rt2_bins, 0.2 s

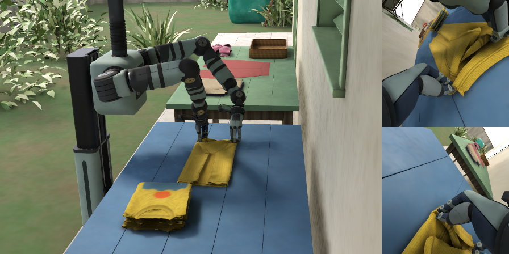R 351 144 815, 0 -7 -100, -1 100 -7, 0, tips 13 30 105, 18 41 105, 4 41 106, -10 38 102. L 502 142 816, 1 -9 -100, 0 100 -9, 0, tips 12 -32 105, 18 -43 106, 6 -43 106, -11 -38 102. Base. Camera 688 -1947 1640, -17 93 -34, 99 16 -4

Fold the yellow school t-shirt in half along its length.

0 128 128 128 128 128 128 255 128 128 128 128 128 128 128 128 128 128 128 128 128 128 128 128 128 128 255 128 128 128 128 128 128 128 128 128 128 128 128 128 128 128
